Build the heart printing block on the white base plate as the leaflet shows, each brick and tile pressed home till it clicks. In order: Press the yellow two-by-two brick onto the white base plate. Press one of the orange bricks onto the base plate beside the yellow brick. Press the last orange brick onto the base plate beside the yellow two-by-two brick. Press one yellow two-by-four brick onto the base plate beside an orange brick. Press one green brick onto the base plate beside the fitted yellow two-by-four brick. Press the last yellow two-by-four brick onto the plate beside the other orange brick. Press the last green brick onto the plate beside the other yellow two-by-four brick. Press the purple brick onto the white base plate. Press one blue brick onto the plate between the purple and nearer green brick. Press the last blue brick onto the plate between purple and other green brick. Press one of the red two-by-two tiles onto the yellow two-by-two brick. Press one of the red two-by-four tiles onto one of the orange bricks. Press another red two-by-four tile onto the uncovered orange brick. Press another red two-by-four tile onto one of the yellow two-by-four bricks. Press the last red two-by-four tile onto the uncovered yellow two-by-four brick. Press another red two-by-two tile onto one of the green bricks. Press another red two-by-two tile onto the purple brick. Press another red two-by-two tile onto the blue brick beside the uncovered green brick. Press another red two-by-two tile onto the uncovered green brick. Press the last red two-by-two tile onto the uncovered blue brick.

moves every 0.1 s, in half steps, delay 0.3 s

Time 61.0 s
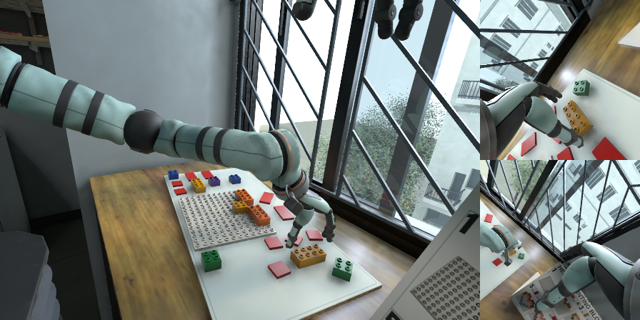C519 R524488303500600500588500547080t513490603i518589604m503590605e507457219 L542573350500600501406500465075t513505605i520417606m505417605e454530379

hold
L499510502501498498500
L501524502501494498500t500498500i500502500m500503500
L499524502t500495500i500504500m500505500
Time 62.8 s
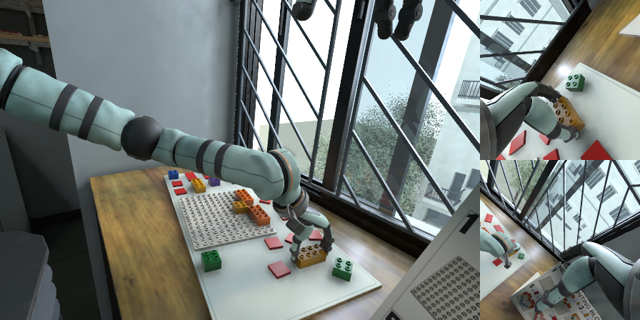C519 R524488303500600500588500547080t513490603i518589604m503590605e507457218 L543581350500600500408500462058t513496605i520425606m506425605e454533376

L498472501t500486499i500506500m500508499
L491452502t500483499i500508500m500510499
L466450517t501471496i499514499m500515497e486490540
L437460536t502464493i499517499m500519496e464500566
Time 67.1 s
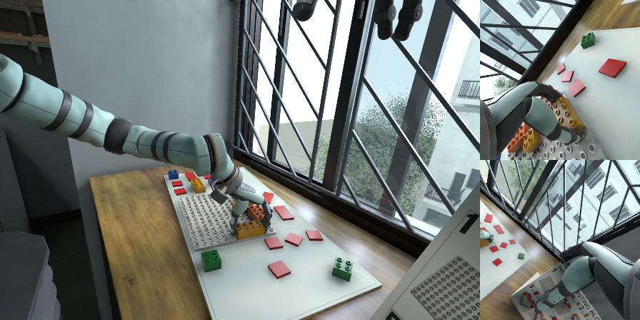C519 R524488303500600500588500547080t513490603i518589604m503590605e507457218 L514580368500600500407500464063t513500604i520424605m505424604e429539401

hold
Li500500501m500500501
hold
L498494499
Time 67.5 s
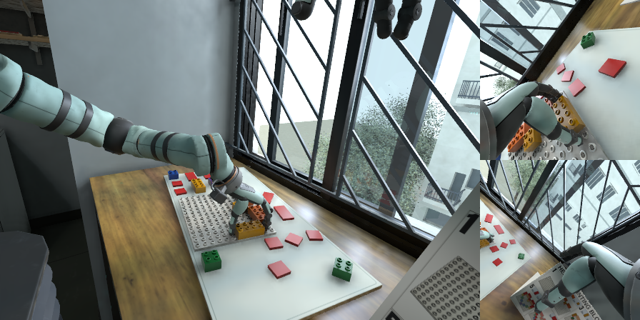C519 R524488303500600500588500547080t513490603i518589604m503590605e507457219 L514580368500600500407500464071t513503604i520419605m505419605e429539401

L498490499
L498474499e507484504
L495458496t500496500i500502500m500502500e510478507
L480454477t500491500i500507500m500508500
L461462455t499487500i500511500m500512500
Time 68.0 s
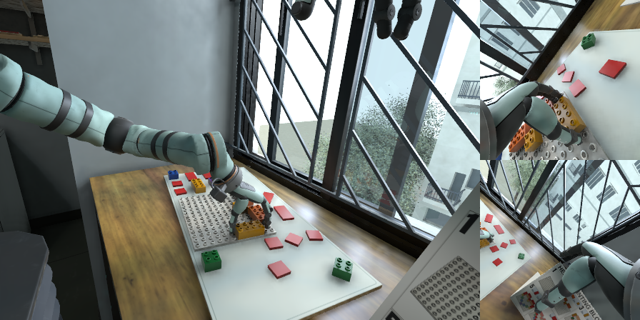C519 R524488303500600500588500547080t513490603i518589604m503590605e507457218 L514577368500600500407500464070t513502604i520420606m505419605e429538402

L449476439t499494500i500511500m500511500
L443490431t500495500i500504500m500505500
L447498432t500499500m500501500
L453502440t501490499i499503499m500504499
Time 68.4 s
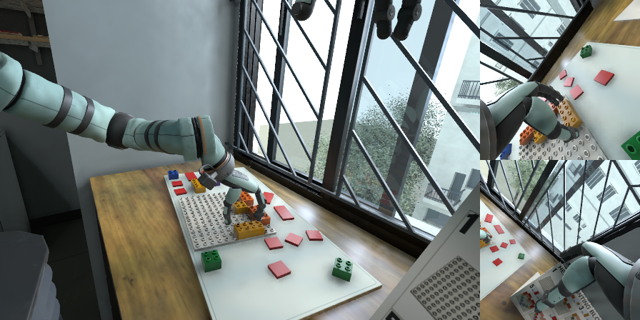C519 R524488303500600500588500547080t513490603i518589604m503590605e507457218 L507570360501600500407501464049t513492604i520430606m505430606e430537402

L460508451t500499500i500502500m500501500
L469514464t500493499i500504499m500504499
L481518480t500502500i501500500m500499500
L492518493i500499500
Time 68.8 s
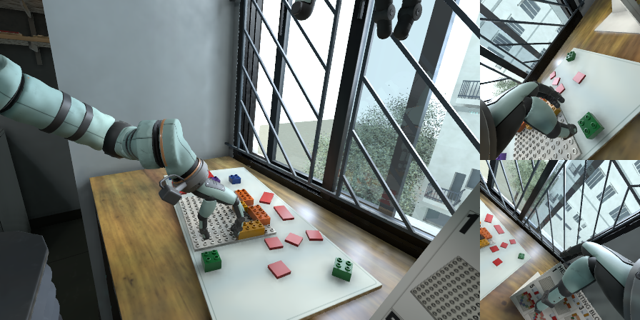C519 R524488303500600500588500547080t513490603i518589604m503590605e507457219 L497571347501600500407501464040t513486604i520433605m505434605e430542398

L496512499
L498504499
hold
hold
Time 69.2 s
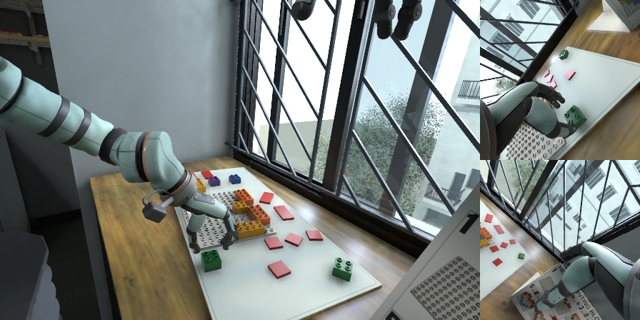C519 R524488303500600500588500547080t513490603i518589604m503590605e507457219 L494575344500600500407500464041t513487604i520433605m505433605e429545396

hold
L498510501
L499524502t500497500i500503500m500502500e495500503
L499524502t500495500i500505500m500505500
L498518501i500505500
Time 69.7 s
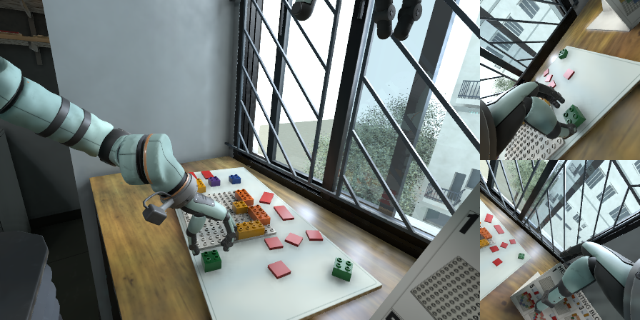C519 R524488303500600500588500547080t513490603i518589604m503590605e507457219 L494576344500600500407500464042t513488604i520433605m505433605e429545396

L498508499t500496500i500505500m500505500
Lt500497500m500504500
Lt500493499i500503499m500503499
Lt501481495i499509498m500508497
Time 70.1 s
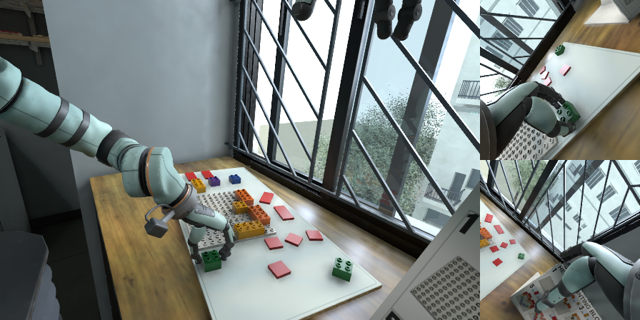C519 R524488303500600500588500547080t513490603i518589604m503590605e507457219 L495581345500600500407500464032t513483604i520438605m505438605e428546396

Lt503470489i498515496m500514495
hold
Lt502474491
Lt502478493i499512497m499511496
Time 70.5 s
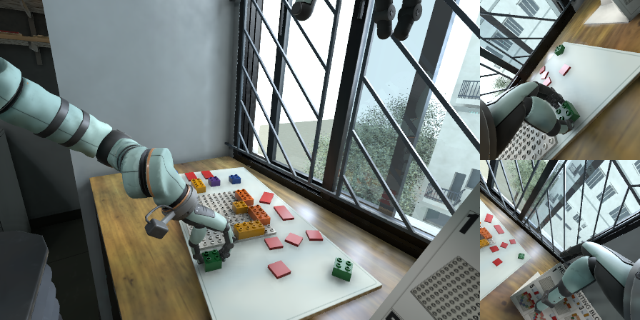C519 R524488303500600500588500547080t513490603i518589604m503590605e507457219 L495581345500600500407500464026t513479604i520441605m505441604e428546396

Lt501482495i499510498m499509497
Lt501487497i500507499m499506499
Lt501491498i500505499m500504499
Lt500494499i500503499m500503499
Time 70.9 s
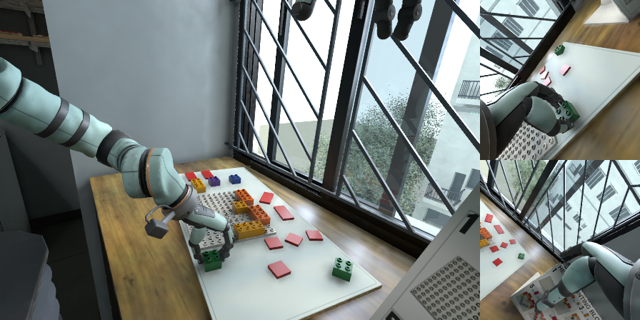C519 R524488303500600500588500547080t513490603i518589604m503590605e507457219 L495581345500600500407500464026t513480604i520441605m505441605e428546396

L498494499t500497500i500502500m500502500
L498476499
L499458504t501491498i499504499m500504499
L503452526t502480495i499510498m500509497
